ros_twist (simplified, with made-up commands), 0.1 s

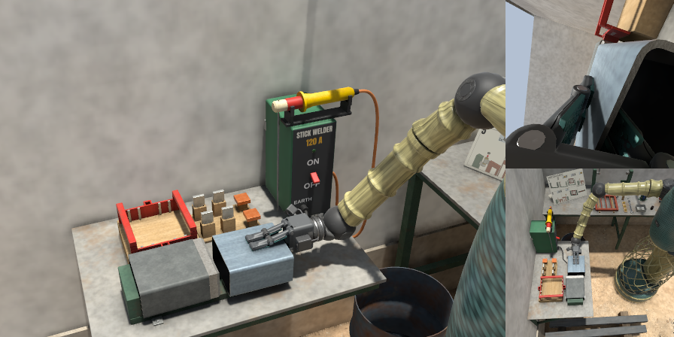R 806 56 104, 12 99 0, 0 0 -100, 3. Base. Camera -184 552 1049, 75 -37 -55, -45 -89 -1

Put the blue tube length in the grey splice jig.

twist: {linear: {x: 0.000, y: 0.000, z: 0.000}, angular: {x: 0.00, y: 0.00, z: 0.00}}
gripper: {position: 0.000}
cmd_vel: {linear: {x: 0.000, y: 0.000}, angular: {z: 0.00}}
